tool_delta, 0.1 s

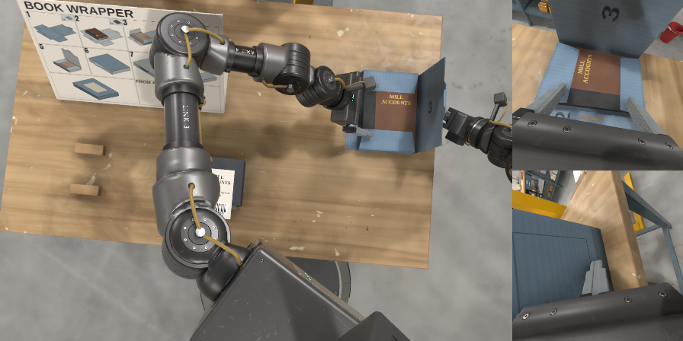R 413 1217 250, -57 64 52, 72 69 -5, 0. L 271 1226 249, 70 70 -9, -13 0 -99, 110. Base. Camera 1270, 0 100 8, 100 0 0

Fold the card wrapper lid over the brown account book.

R515503513501498501518 L498499501500500500500 B500500500
